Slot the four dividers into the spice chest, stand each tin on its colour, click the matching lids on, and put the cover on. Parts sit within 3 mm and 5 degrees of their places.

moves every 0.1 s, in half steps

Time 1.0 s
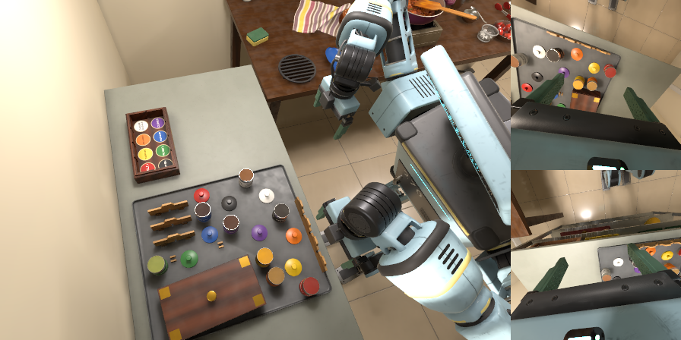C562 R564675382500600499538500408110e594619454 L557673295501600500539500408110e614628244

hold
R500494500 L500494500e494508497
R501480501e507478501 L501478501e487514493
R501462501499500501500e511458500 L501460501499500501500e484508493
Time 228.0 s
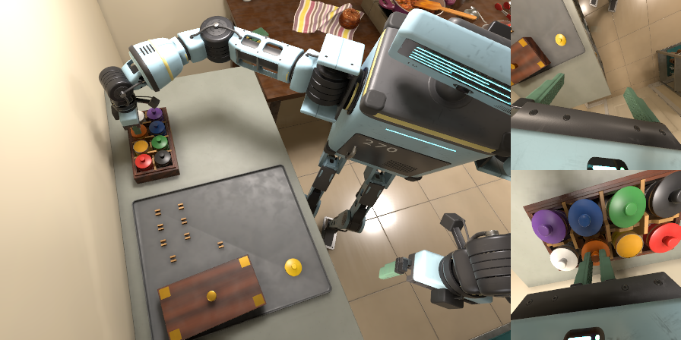C562 R417718396500600499528499404014e484653433 L587652269500600501595500468110e659624277

hold
hold
R500512500
R500520500
R500528500
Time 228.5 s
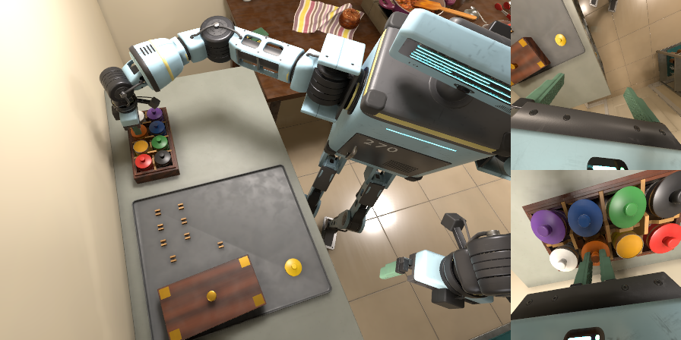C562 R417719395499600499528499404014e484653432 L588652269500600501595500468110e659624277

R499532501
R500532500
hold
hold
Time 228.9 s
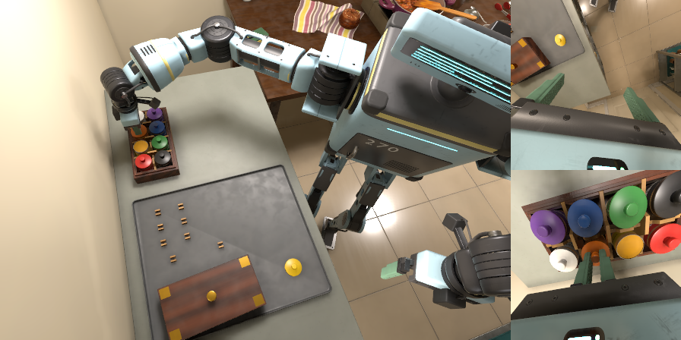C562 R417719396499600499528499404014e484653432 L588652269500600501595500468110e659624277

R500532500500500497500
hold
R500530500
R500520500e500508500 Le499498501
R500510500e501508501
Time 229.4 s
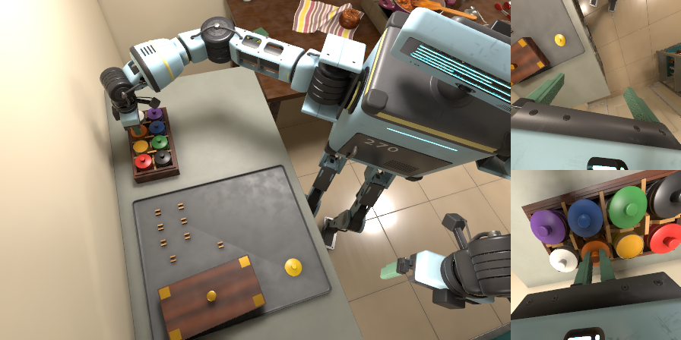C562 R417719395500600499528499404014e484654432 L588652269500600501595500468110e659624277

R500506500
R500504500501500499510
R500504500500500500507
hold
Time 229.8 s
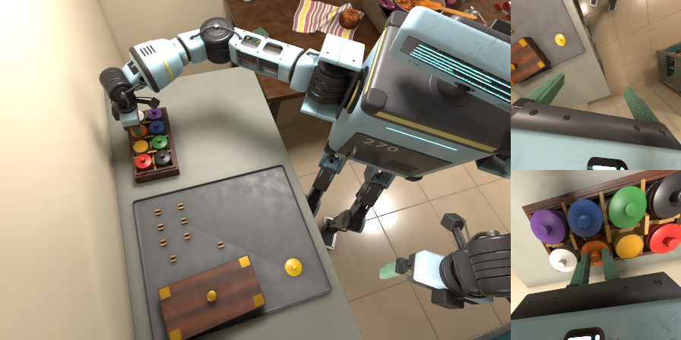C562 R417719395500600499528499404021e484654432 L588652269500600501595500468110e659624277

hold
R500500500
R500476500
R504452496
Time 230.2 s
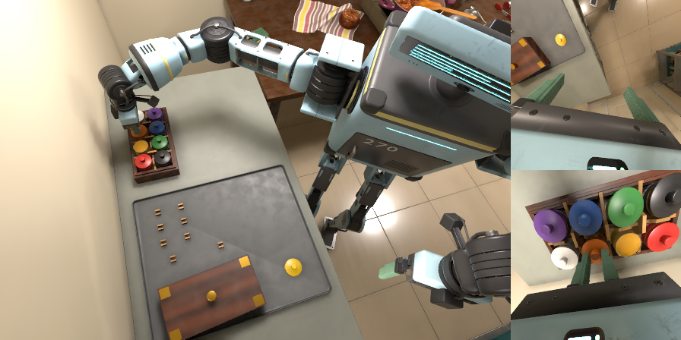C562 R417715395500600499528499404021e484654433 L587652269500600501595500468110e659624277

R528452476
R555464456500500500507
R572478441e511510521
R579490437e509510514
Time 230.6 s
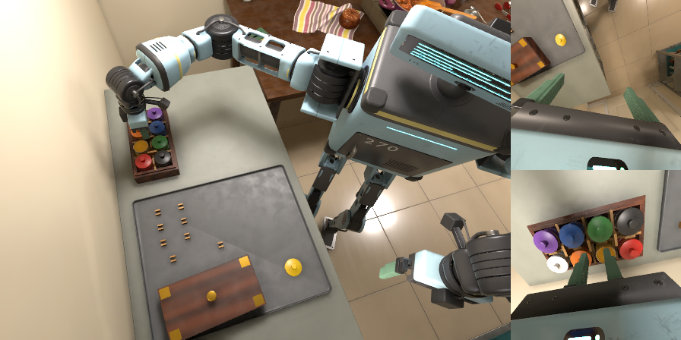C562 R429708385500600499528499404028e486654437 L588652269500600500595500468110e659624277

R581498431e503504506
R584502434e500502500
R583498429e496498493
R584502431e493498488
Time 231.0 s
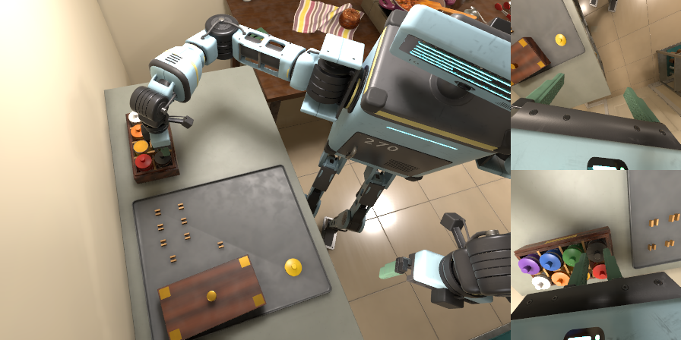C562 R447708370500600499528499404028e487655437 L587652269500600501595500468110e659624277

R583502432
R583500432
R583500432
R583500432
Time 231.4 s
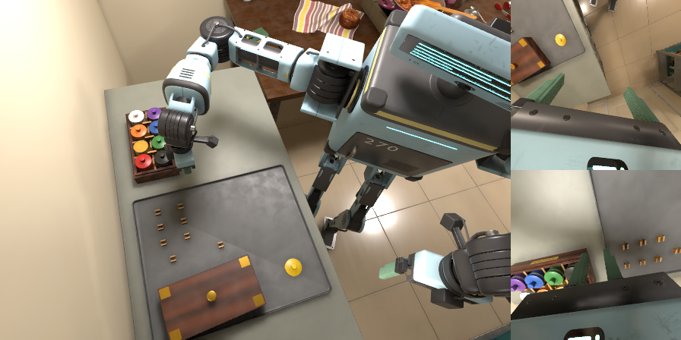C562 R465708356500600499528499404028e484653432 L587652269500600501595500468110e659624277

R583500432
R581500431
R581502431
R583500432
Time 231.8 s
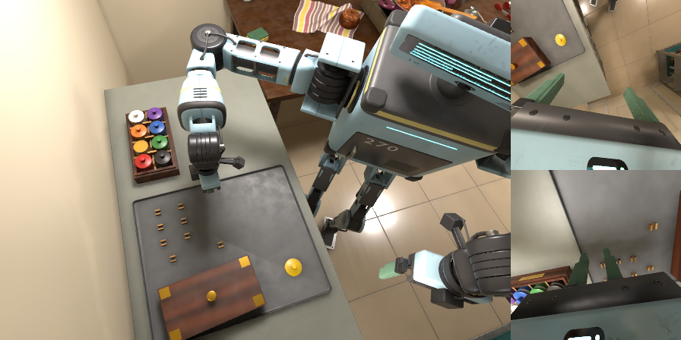C562 R482708341500600499528500404028e479650420 L587652269500600501595500468110e659624277

R583500432
R581500434
R581500434e490478408
R583500432
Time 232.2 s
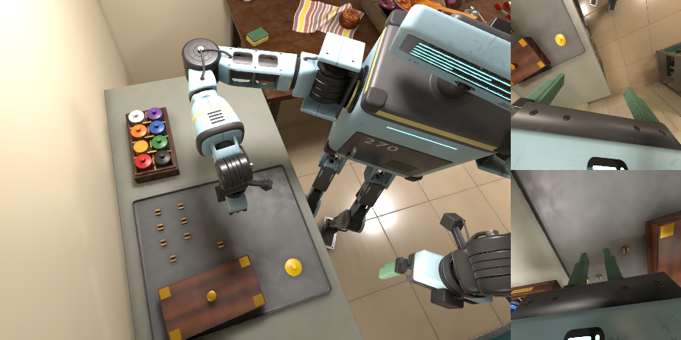C562 R500708326500600499528500404028e475646401 L587652269500600501595500468110e659624277

R583500429
R583502432501500499500
R581500434e515484399
R583500432e524484396
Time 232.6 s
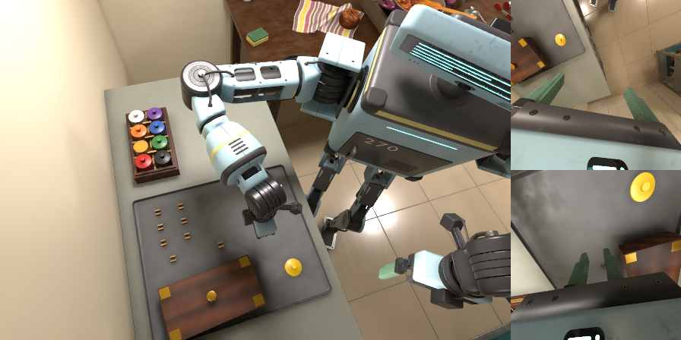C562 R516708313500600500528500404028e477643379 L587652269500600501595500468110e659624277

R583502432e532488396
R583506432e538494401
R579514434e544500407
R577526438e548508411
